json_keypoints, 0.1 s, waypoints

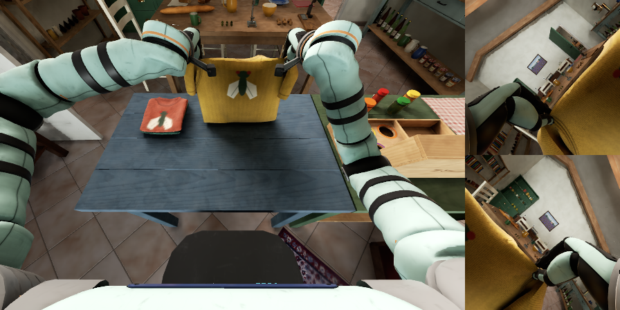R 629 -148 1099, 54 0 -84, 84 7 54, 0, tips 11 31 104, 18 41 105, 3 41 106. L 631 108 1097, 54 0 -84, -84 8 -54, 0, tips 13 -30 105, 18 -41 105, 3 -40 105. Base. Head 0 50. Camera 152 9 1337, 52 -1 -85, 0 -100 1
{"right": {"points": [564.4, -148.0, 1199.5, 620.9, -149.0, 1093.2, 637.7, -147.7, 1104.0], "thumb": [11.2, 31.3, 104.4], "index": [18.4, 40.6, 105.0], "middle": [3.0, 41.2, 105.6]}, "left": {"points": [566.4, 107.8, 1197.8, 622.8, 108.5, 1091.5, 639.6, 106.9, 1102.2], "thumb": [12.9, -29.9, 104.9], "index": [18.3, -41.4, 105.3], "middle": [3.1, -40.5, 105.3]}, "base": [0.0, 0.0, 0.000], "head": [0.001, 0.872]}

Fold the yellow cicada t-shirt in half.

{"right": {"points": [534.8, -147.7, 1171.5, 589.4, -148.6, 1064.2, 606.3, -147.1, 1074.6], "thumb": [17.9, 68.4, 82.5], "index": [13.6, 15.6, 89.0], "middle": [4.9, 28.2, 97.7]}, "left": {"points": [535.8, 108.7, 1169.4, 591.1, 109.6, 1062.4, 608.0, 107.8, 1073.0], "thumb": [18.6, -69.1, 81.9], "index": [13.7, -15.4, 89.3], "middle": [4.9, -28.2, 97.3]}, "base": [0.6, -0.7, 0.000], "head": [-0.015, 0.873]}
